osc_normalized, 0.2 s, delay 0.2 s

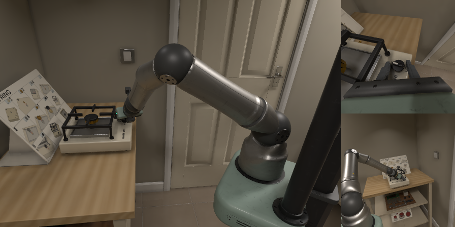R 669 -27 76, 63 -40 -67, -54 -84 0, 45. Base. Camera 25 686 582, 43 -78 -45, -87 -50 4

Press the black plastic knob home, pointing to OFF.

[-0.023, 0.009, 0.052, 0.000, 0.000, 0.000, 0.19, 0.000, 0.000, 0.000]
